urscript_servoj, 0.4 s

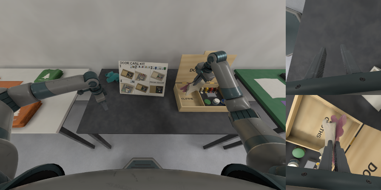R joints 41 35 -20 89 42 -105 88, 690 -403 200, 22 1 -98, 92 33 21, 6. L joints 66 51 -85 113 71 -84 2, 521 273 137, -1 0 -100, 87 50 -1, 39. Torso joints 852. Base. Head 0 52. Camera 131 0 770, 61 0 -79, 0 -100 0
servoj([0.7210, 0.6183, -0.3540, 1.5588, 0.7387, -1.8331, 1.5277]) # right
rq_move(242) # right
servoj([1.1467, 0.8948, -1.4844, 1.9771, 1.2360, -1.4579, 0.0385]) # left
rq_move(178) # left
set_torso([0.852])
set_base([0.000, 0.000, 0.0000])
set_head([0.0001, 0.9059])

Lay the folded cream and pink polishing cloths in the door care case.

servoj([0.6937, 0.5704, -0.2904, 1.5544, 0.6524, -1.8245, 1.7687]) # right
rq_move(243) # right
set_base([0.000, 0.000, -0.0003])
